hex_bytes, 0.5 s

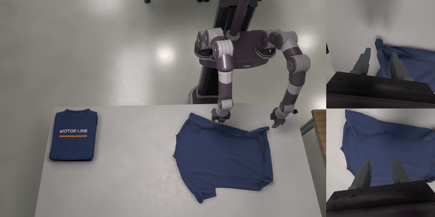R 308 1474 622, 0 100 0, 100 0 3, 47. L 690 1610 665, 2 100 -2, -4 -2 -100, 47. Base. Camera 1732, -1 90 43, 100 1 0

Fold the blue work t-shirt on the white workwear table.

8008008008008008008057D87CD80D8257D277A811800800800
